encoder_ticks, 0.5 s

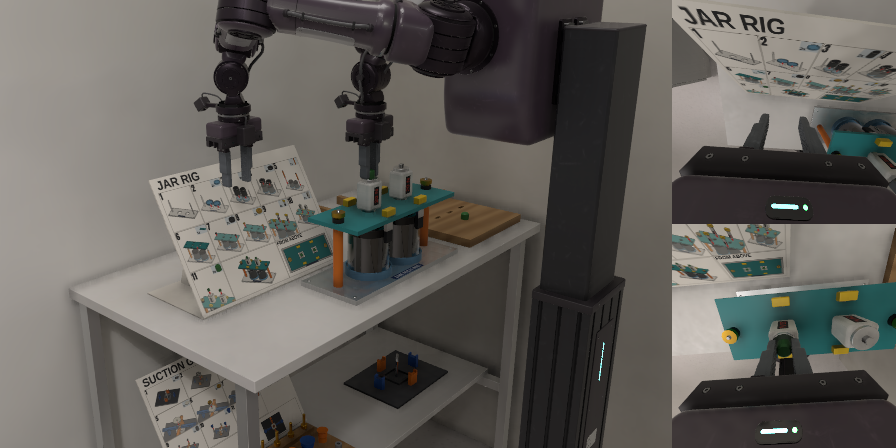R joints 107 10 -114 109 -65 9 7, 383 4 227, 0 0 -100, 0 -100 0, 21. L joints 106 46 -117 92 -74 11 -45, 521 268 243, 0 -1 -100, 0 -100 1, 42. Torso joints 867. Base. Camera -578 1242 653, 61 -72 -33, -76 -65 0
3267,2167,753,3288,1308,2153,2130,21,3257,2568,717,3092,1206,2170,1535,42,867,0,0,2048

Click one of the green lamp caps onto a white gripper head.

3267,2165,753,3287,1306,2153,2131,35,3257,2568,717,3092,1207,2170,1535,42,867,0,0,2048
